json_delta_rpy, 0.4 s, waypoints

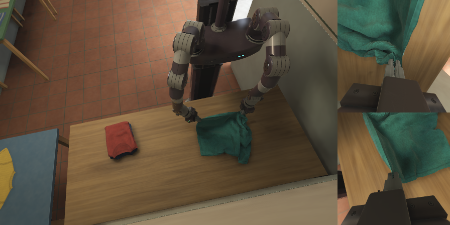R 338 -193 902, 16 61 -78, 97 -26 -1, 3. L 347 123 904, 0 0 -100, -100 -2 0, 5. Base. Camera 813 -404 2073, -44 1 -90, 18 98 -7

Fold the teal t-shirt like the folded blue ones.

{"right": {"position": {"x": -43.1, "y": -1.8, "z": -44.9}, "rotation": {"roll": -0.2, "pitch": 0.0, "yaw": -0.1}, "grip": 0.00}, "left": {"position": {"x": -42.9, "y": -0.4, "z": -46.1}}, "base": {"forward": 0.1, "left": 0.0, "turn_left": 0.0}}
